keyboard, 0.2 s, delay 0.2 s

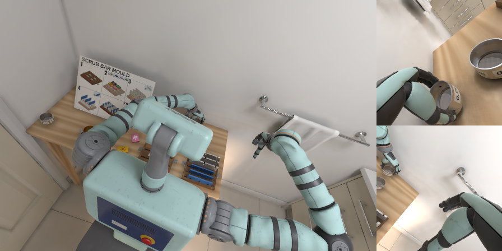R 436 577 401, 0 100 0, 36 0 93, 81, tips 13 -10 103, 18 89 104, 3 90 105. L 253 860 726, 0 100 0, -99 0 -13, 51, tips 13 -9 104, 18 -72 105, 3 -73 105. Base. Camera 893, 18 77 62, 97 -23 0

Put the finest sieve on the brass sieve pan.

L> d13 r34 s26 x15 thumb 0 3 1 index 1 -3 0 middle 1 -2 1
